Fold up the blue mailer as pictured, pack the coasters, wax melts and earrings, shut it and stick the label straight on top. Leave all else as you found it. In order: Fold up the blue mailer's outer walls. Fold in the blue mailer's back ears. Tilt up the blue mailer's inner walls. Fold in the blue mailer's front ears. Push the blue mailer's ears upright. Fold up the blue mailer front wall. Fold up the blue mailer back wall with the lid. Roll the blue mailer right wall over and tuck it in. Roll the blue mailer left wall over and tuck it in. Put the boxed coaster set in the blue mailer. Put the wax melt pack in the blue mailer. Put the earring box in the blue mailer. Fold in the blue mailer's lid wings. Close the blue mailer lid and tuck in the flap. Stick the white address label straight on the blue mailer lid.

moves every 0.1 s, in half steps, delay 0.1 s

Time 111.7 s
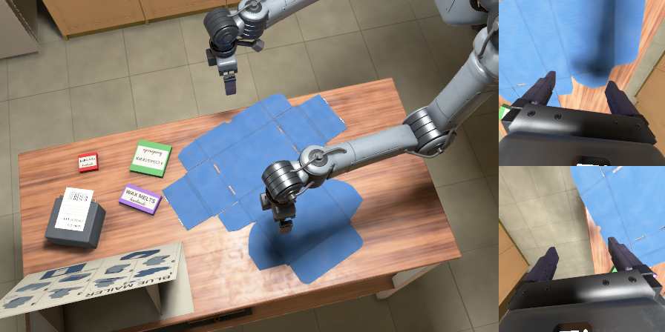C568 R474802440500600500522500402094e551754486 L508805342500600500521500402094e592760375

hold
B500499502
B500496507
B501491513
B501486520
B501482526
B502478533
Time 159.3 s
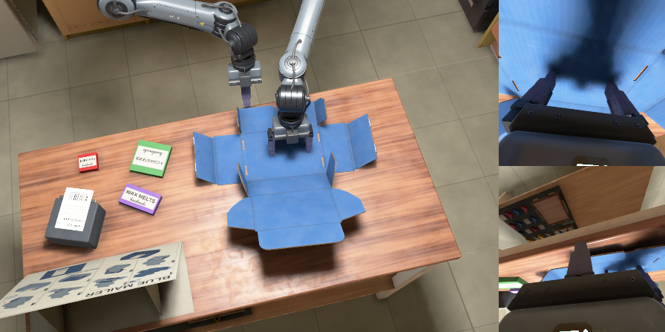C568 R487837438504591458600500510000e405758474 L518838399502597476600500510093e540759496

R499494484
R499480479
R501468471
R502462461500500500500
R503462456502500499500
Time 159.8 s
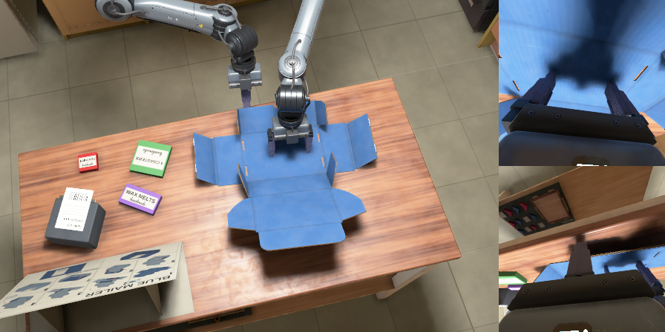C568 R487833434504591459599500510000e405758473 L518838399503597475599500511094e540759496

R503466451506500499500
R504472453510500501500
R504478457515502502500
R502482461517502501500
R500488465513500502500
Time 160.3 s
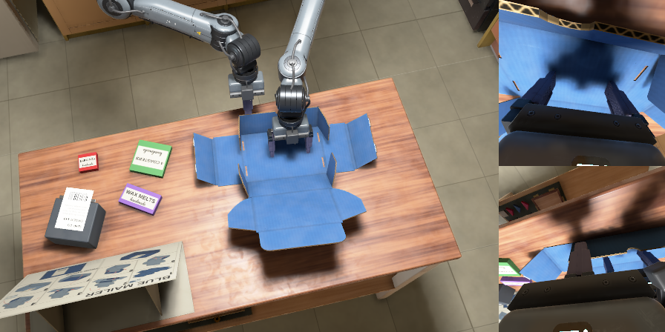C568 R489824421503595470600500510000e409760478 L518838399503597476599500511094e540759496

R500494474507500500500
R499502506494500499500
R496508543483500499500
R489516563483500499500
R489516566490500499500
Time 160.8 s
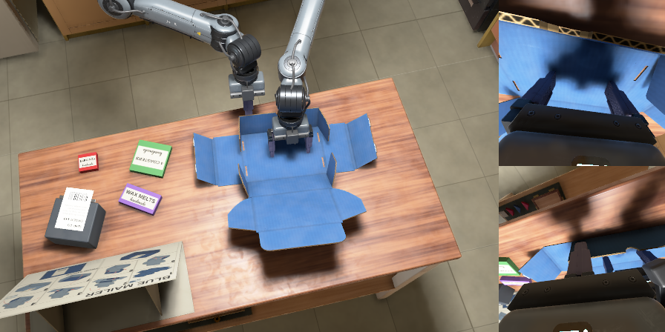C568 R488825424503594466599500510000e407759476 L518838399503597476599500511094e540759496

R489486540496500500500
R488450503
R485430467500500500500
R483428442
R483446412
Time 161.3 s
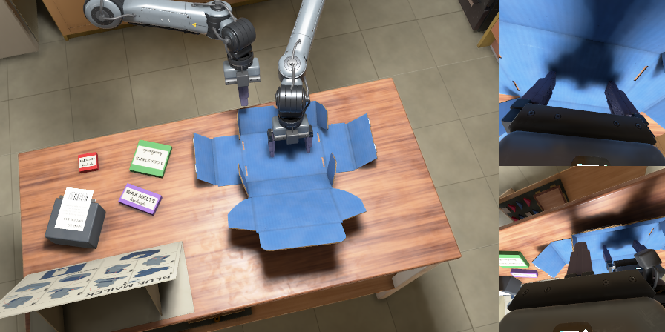C568 R485815426504593463599500510000e400754465 L518838399503597476599500511094e540759496

R484470390
R487488379
R494496372
R500502371
R503506371
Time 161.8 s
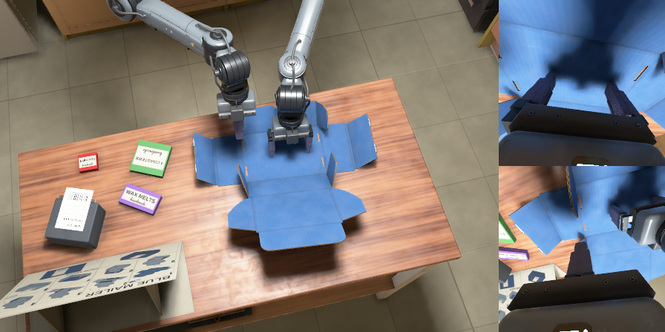C568 R483808394504593463600500510000e413760474 L518838399503597476599500511094e540759496

R506516372503500498500
R508528380507500496500
R511534407509500495500
R508532434509500495500
R507522465
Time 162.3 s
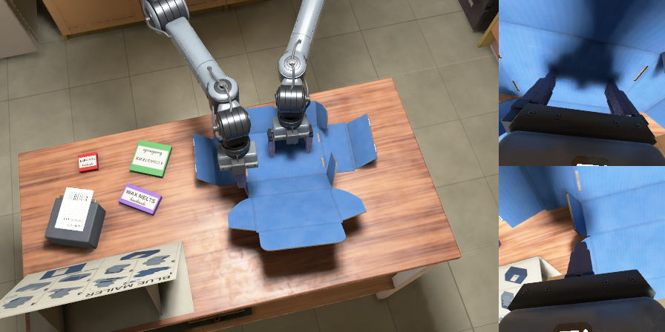C568 R485814363506595469599496510000e438758462 L518838399503597476599500511094e540759496

R503508489501500497500
hold
hold
hold
hold
R498516504501498494500 L499530510
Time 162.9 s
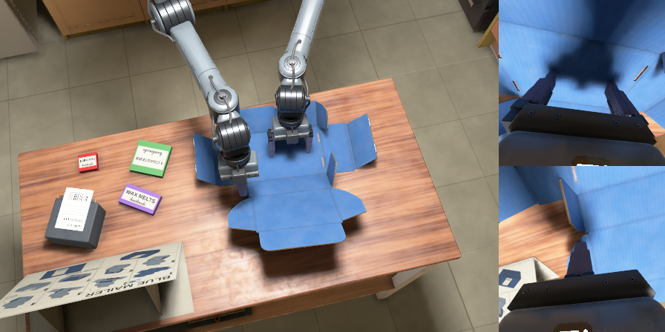C568 R485816360508595470599494510000e442757458 L518838399503597476599500511094e540759496

R499528506501498490500 L500528507
R498526513501498490500
R498514515500500493500
R496504521501500494500
R496498528500500493500
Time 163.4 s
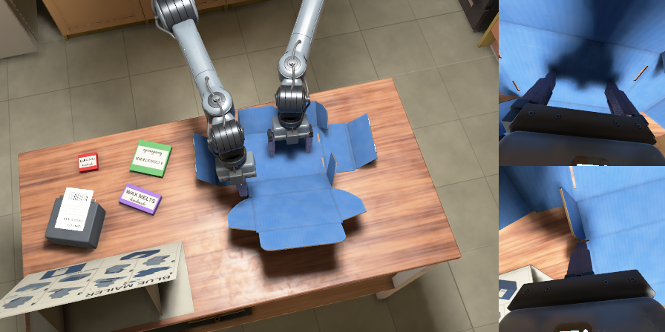C568 R485820362515594470599488511000e444757462 L518838399503597476599500511094e540759495

R496498535501500494500
R497498537502500496500
R501500537502500496500
R506502541502500496500
R510506543
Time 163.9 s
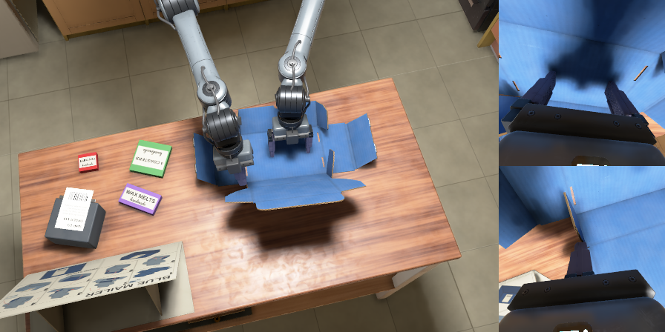C568 R485818369520593470598482510000e445760471 L518838399503597476599500511094e540759495

R510512543
R509516541
R511520540500500504500
R512522530500500507500
R509522523501498509500
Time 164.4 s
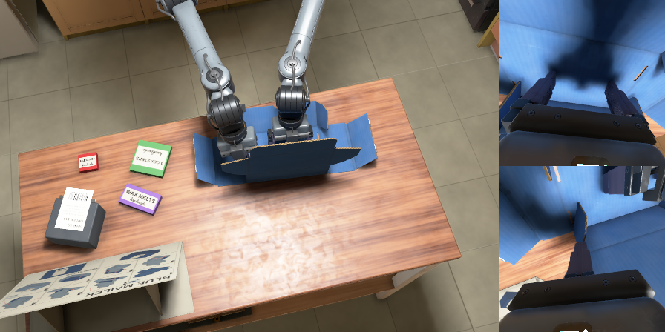C568 R488820379520593470598482510000e442761479 L518838399503597476599500511094e540759495

R505526516502498508500
R503530517503498505500 L500524507
R502532518 L499510503
L500490500497502499460
L499472503492510495460
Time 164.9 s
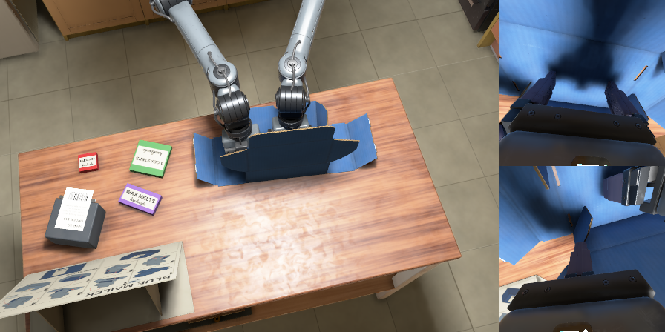C568 R489820380516593468599487511000e439761478 L518838399503597477599500511094e540759495

R501532516507500503500 L504454510489522490460
L506432522485538483500
L507412526482552478460
L510414531484558477460
L515430533488560477462
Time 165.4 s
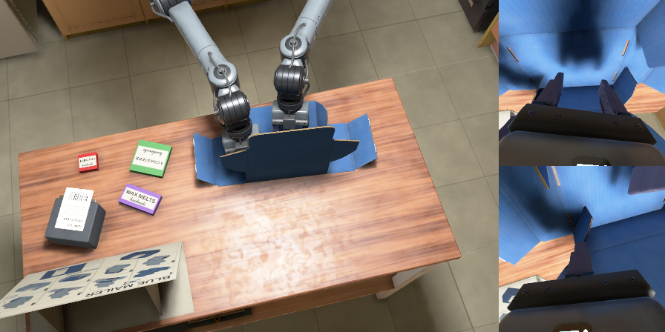C568 R489820380516594469599487510000e439761477 L519822401506593464598488484059e553761502

L526454531496562474500
L535476530502564473500
L539486530504562472500
L540490531507562472500
L541492529509560473500
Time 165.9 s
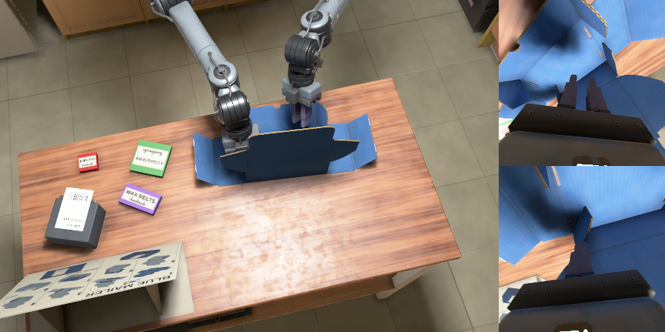C568 R489820380516594469599487510000e439761477 L526810409504590457567466434021e571759510

L542496530510558475500
L548504529522552482500
L550516532535542488500
L540524531536528494500
L532520525529516498500
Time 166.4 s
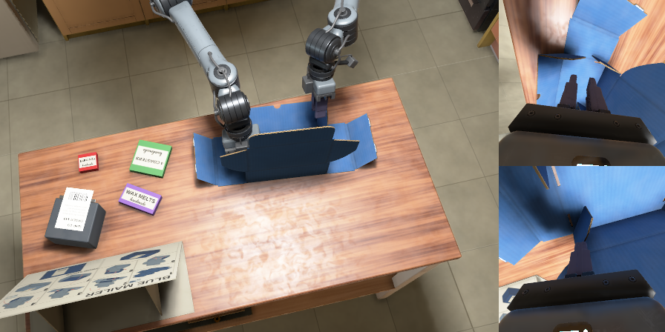C568 R489820380516594469599487510000e439761477 L538810416503596471518471406021e561761517

L517512516516508499500
hold
hold
hold
L500502504
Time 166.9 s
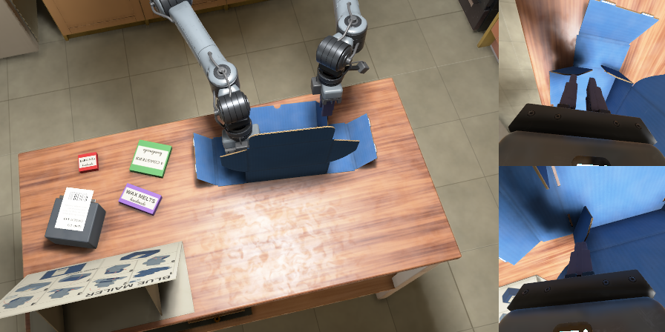C568 R489820380516594469599487510000e439761477 L542812418502599484510484402021e550762514

hold
L501504509
hold
hold
hold
L507516503513498502500
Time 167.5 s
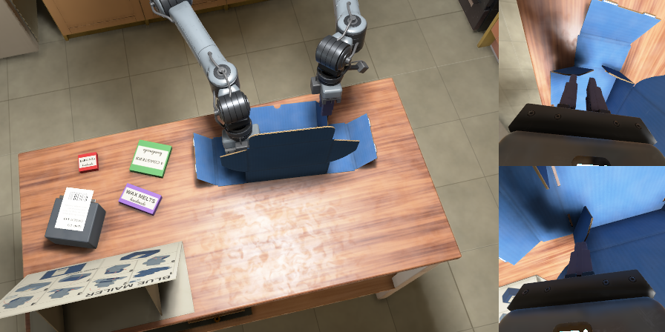C568 R489820380516594469599487510000e439761477 L542813419502599484510484402021e550762515

L511528503523498502500
L506526494515500502500
L504518488
L504516476502500503500
L503518467502500508500
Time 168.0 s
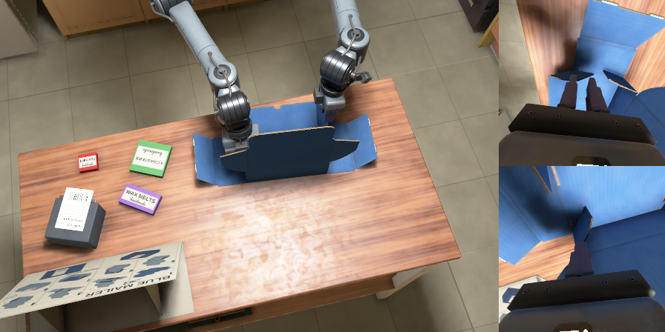C568 R489820380516594469599487510000e439761477 L544816415500600494511494401021e546762507

L502524461505500511500
L499528461508502514500
L496530467506502513500
L493530474502500511500
L492526484500500507500
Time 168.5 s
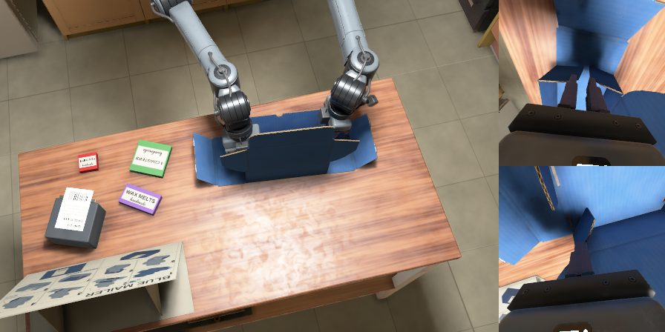C568 R490820380516594469599487510000e439761478 L544820403489599499511500401021e545759492

L489522493500500504500
L484518501499498503500
L473516502498498501507
L463516501500500500500
L463518501501502497515
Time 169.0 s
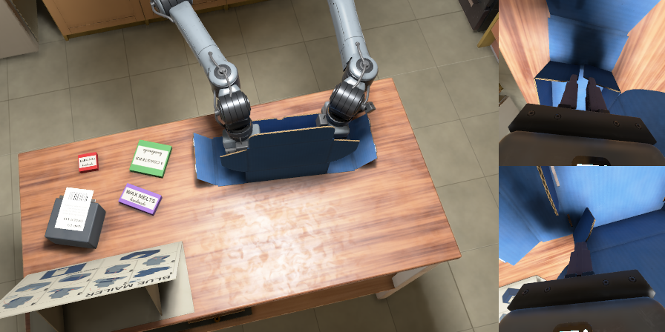C568 R490820380516594469599487510000e439761477 L541822400487599499512500401020e545757488

L468522501500502496500
L474524504500502496500
L493528507501500494500
R498530515
hold
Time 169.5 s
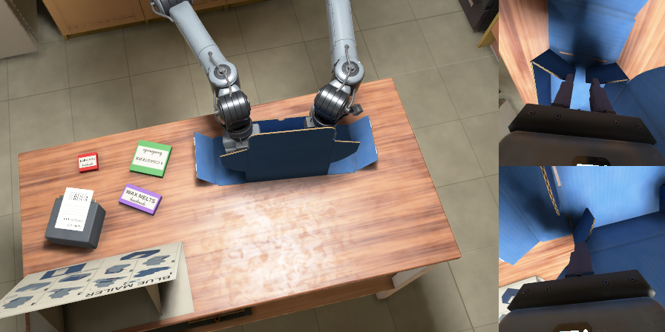C568 R490820380516594469599487511000e439761478 L535823399492600498511499401033e546757487

hold
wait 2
R500500512504500510540
R496474512502502515540
R480466513498502513540
R449472513496500509540
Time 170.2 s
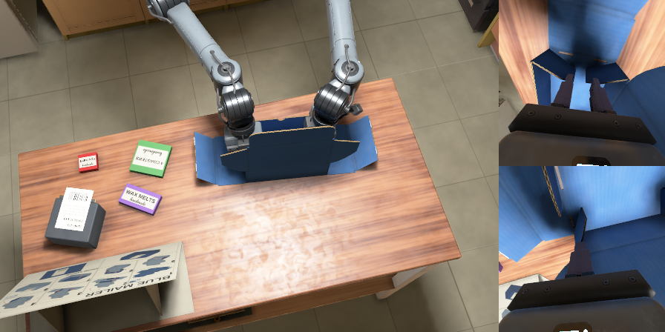C568 R489818381510595469599492510000e436761474 L535823399492600498511499401033e546757487

R417484521497500507540 L500524512503500501500
R394486518498500504537
R382494511501500497500
R380502503504500491500
R382512502507500489500 L503524512
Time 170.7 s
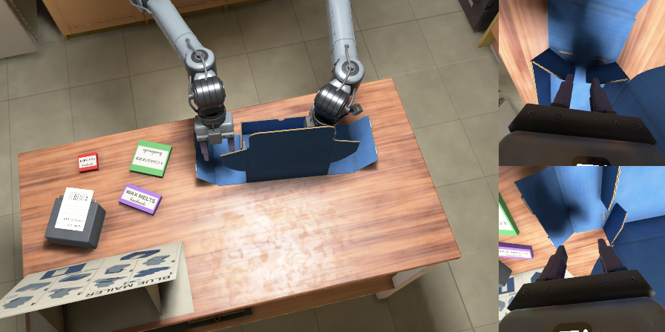C568 R466812385507594467599496510060e425762485 L535823399491600498511499401034e546757487

R385522500508500490500
R403548499513500490500
R429568499518498491500
R467568499518498496500
R493554500514500501500
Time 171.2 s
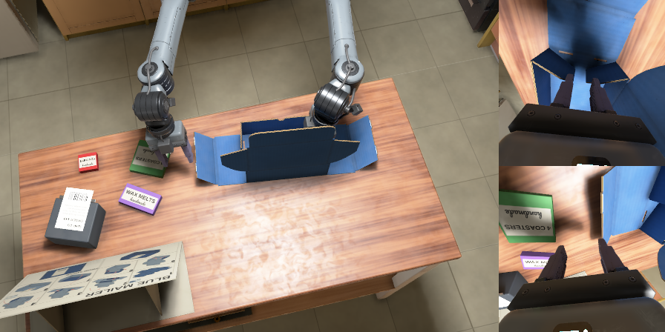C568 R439822384517596477598484510060e446761486 L535823399491600497511498401034e546757487

R502532503508500502500
hold
R499502503
hold
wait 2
R502502503e489502502
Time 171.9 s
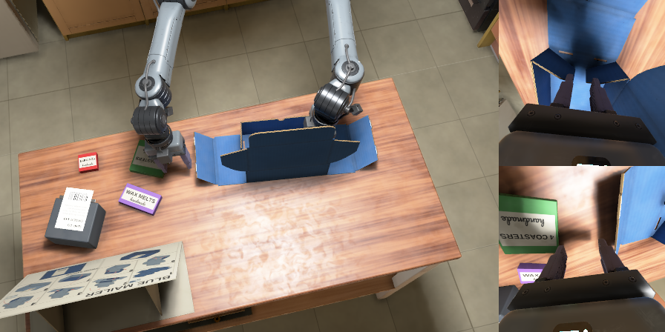C568 R439829384517597484598484510060e443761481 L535823399491600497511498401034e546757487

Re489502502
hold
R501502502
hold
hold
hold
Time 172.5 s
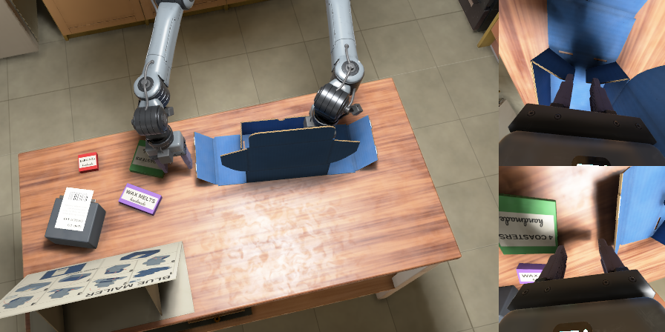C568 R439829384517597484598484510060e442761481 L535823399491600497511498401034e546757487

Re488502500
hold
Re477504500
R507510503500500496500e480502494
R518534503502500485500e505498481
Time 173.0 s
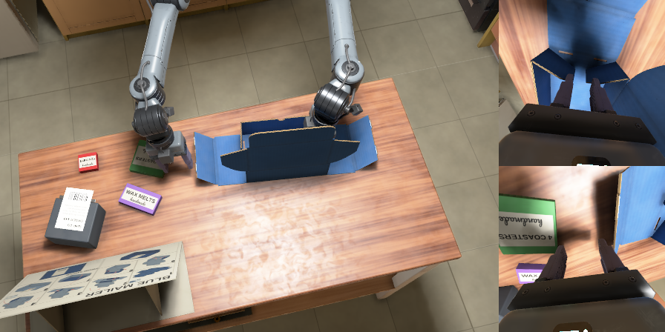C568 R439830384517597484598484510060e438762481 L535823399491600497511498401034e546757487

R536544501502500485500e515496479
R544530503499500503500
R541516505499500522500
R539516509497500530500
R533516508496500528500
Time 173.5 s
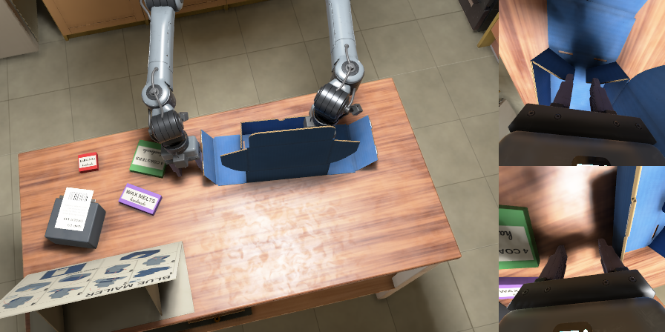C568 R449837384514598484599487509060e434762480 L535823399491600497511498401034e546757487

R530514510497500518500
R526508508499498510500
R519506507
R515498505
R516482507
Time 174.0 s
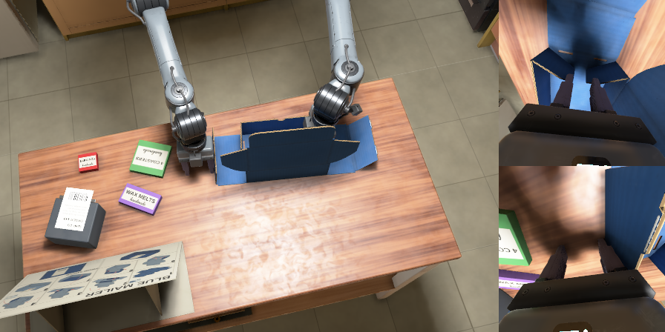C568 R453839385501598482600501510060e425762478 L535823399491600497511498401034e546757487

R512466504
R519458505
R525458506500500496500
R532460506501500490500
R536462506501498486500
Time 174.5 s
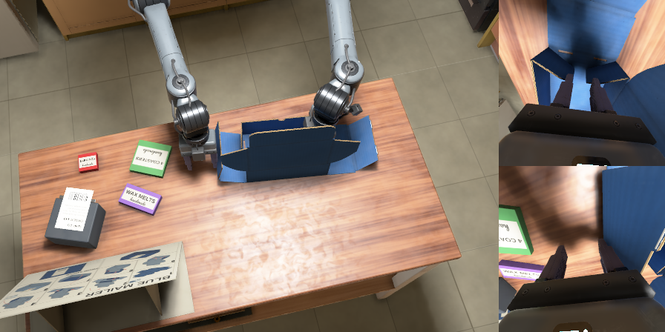C568 R457829385502598482600500509060e425762480 L535823399491600497511498401034e546757487

R544466506496498482500
R547470508489500479500
R551472513488502477500
R553474517488502477500
R561480519486504478500
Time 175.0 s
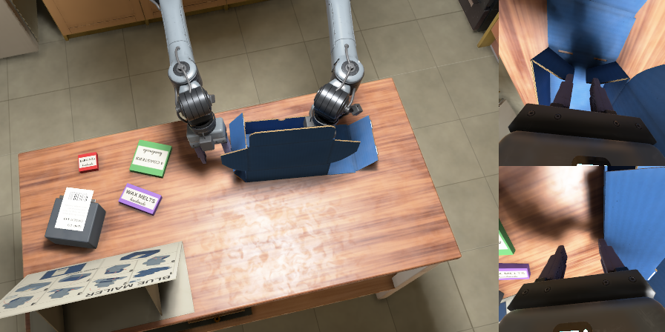C568 R468820387519595476598482510060e436762488 L535823399491600497511498401034e546757487

R567488517487504482500e513496532
R573498516e484502505
R573506512498500501500e469506479
R569510509497500507500
R555516509494500513500
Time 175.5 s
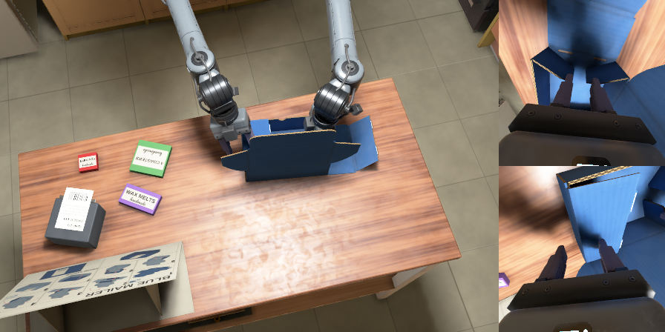C568 R487818390526591468596475509060e437762492 L535823399491600497511498401034e546757487

R535522507492500521500
R515530505490500525494 L504522510504500500506
R500538504489500521500 L507518503504502500500
R493542504490500513484 L508514498
R485538502490500511500
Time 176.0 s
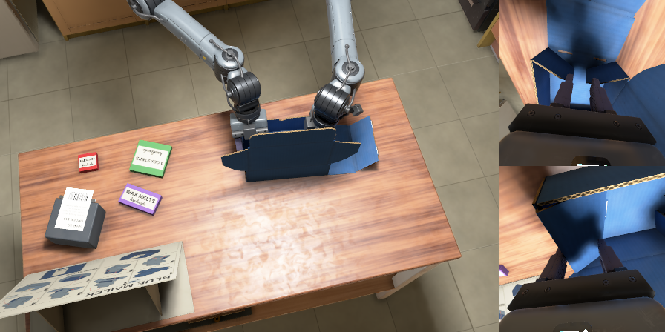C568 R492824391508591459599495509051e425762477 L535822398491600498510498401034e546757487

R486548504493500507490 L505516504
R482540502491500501488
R482528502493500500487
R482524502
R487518501499500503488
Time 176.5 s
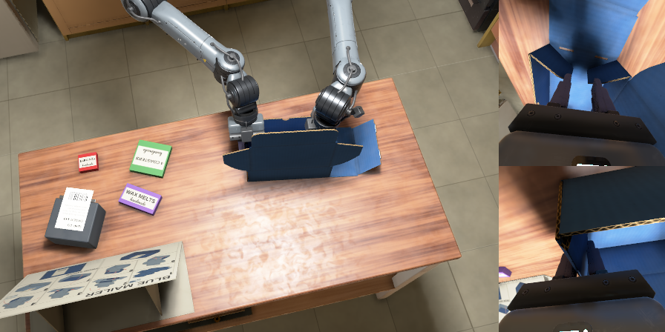C568 R489832391505587452600499510023e422761475 L536822397491600498510499400040e546756485

R489510502
R491508501501500502500
hold
R491508501503500501495
hold
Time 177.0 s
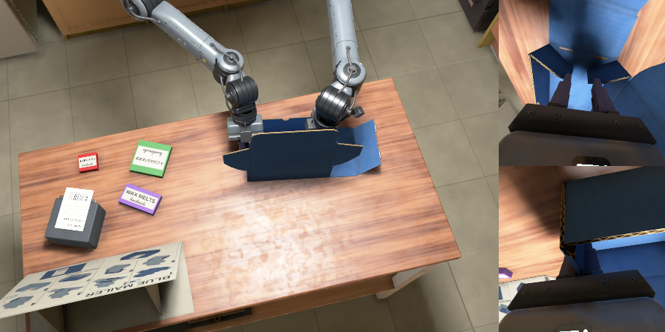C568 R488833391505587451600500509014e421761476 L536822397491600498510499400040e546756485

hold
hold
hold
hold
hold
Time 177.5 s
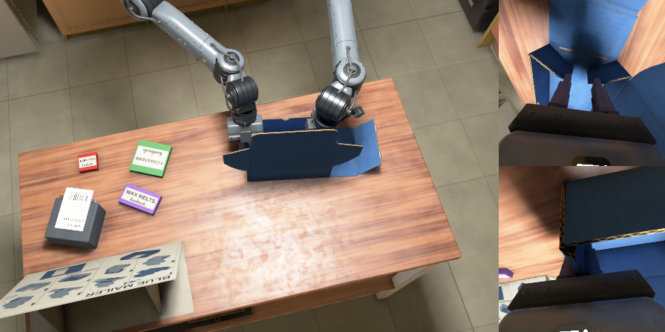C568 R488833391505587451600500509014e422761476 L536822397491600498510499400040e546756485

hold
hold
hold
R490514504503500501500
R488522507503504501500
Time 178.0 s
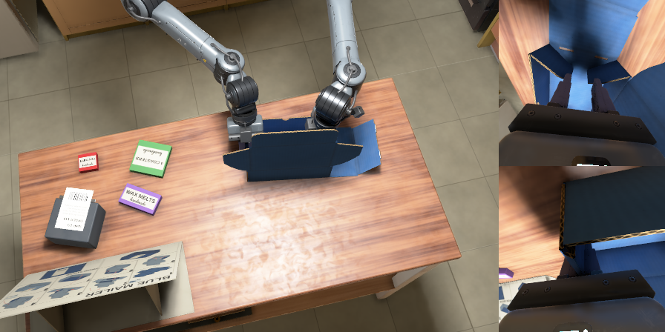C568 R488833391504587451600500508014e422761475 L536822397491600498510499400040e546756485

R488528507
R487536510
R487540510
R487546510
R488548512
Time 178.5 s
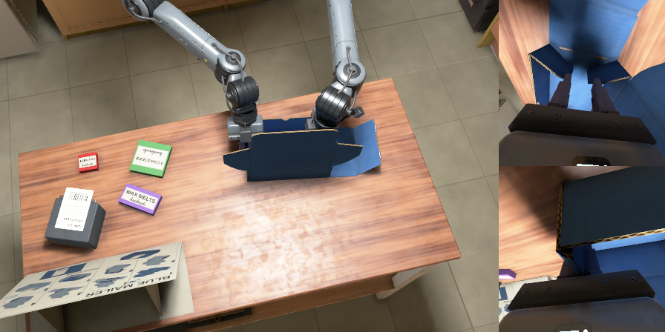C568 R488833391503587451600500506014e422761476 L536822397491600498510499400040e546756485

R490548513503498501510
R488550515503498501505
R488550515
R488550515
R490542513
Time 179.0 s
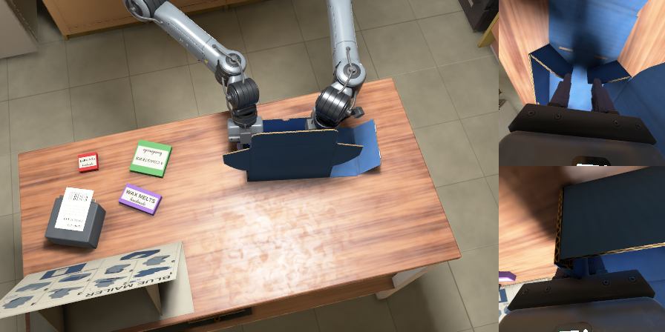C568 R488835391503588452600499506024e423762476 L536822397491600498510499400039e546756485

hold
hold
hold
R489520505492500502504 L508514505503504501504
R488506500 L511514503503508501500
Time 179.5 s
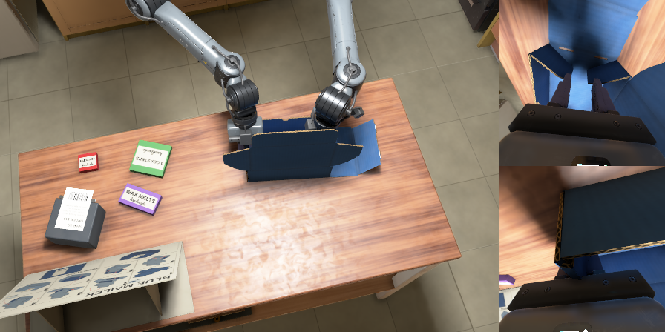C568 R488836392504589455600499506019e424762476 L536822397491600498509499400039e546756485

R488496500 L511514503
R491488501491498501492 L510514501
R493492500
hold
hold
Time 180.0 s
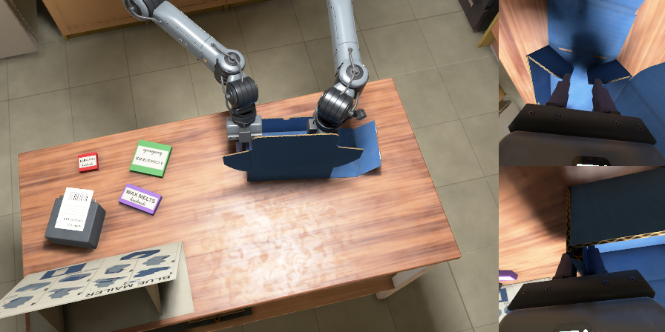C568 R487834392503588453600500506019e422762476 L536822396490600499505499400042e546756484

hold
hold
R492496498496500498497
R490496499496498498497
R490498499497498499497
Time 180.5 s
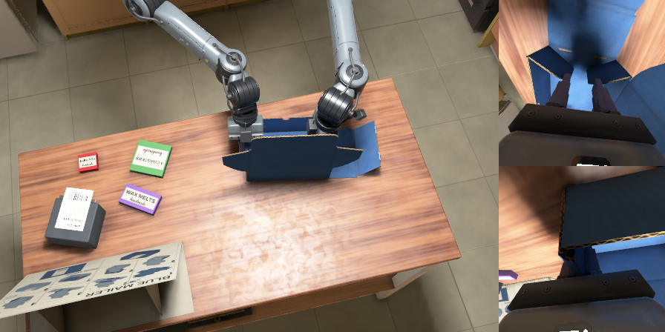C568 R487834392502588453600500505013e423762475 L536822396490599498505499400042e546756484

R490498499
hold
R490506499
R490514499
R491520501
R491528501
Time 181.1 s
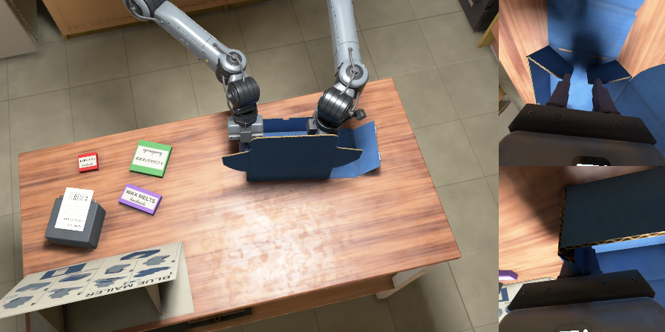C568 R487834392502588453600500505013e423761475 L536822396490599498505499400042e546756484

R490532504
R490538504
R490540506
R490542506498498501510
R491544508498496501505
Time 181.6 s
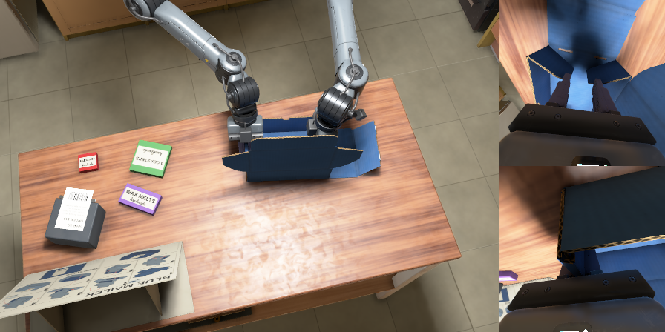C568 R487835392502588452600500505014e423761476 L536822396490600499505499400043e546756484

R491546508
R491548508
hold
R487540506496498500500
hold
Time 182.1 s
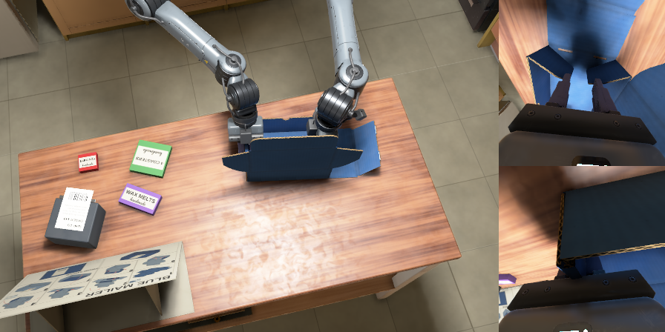C568 R488836392503589454600499505019e424762476 L536822396490600498505499400042e546756484

R489538505
hold
hold
R493526504490500504493 L516502511493496493518
R498518504 L526486515481492488500
R499516503 L541468521474480488500
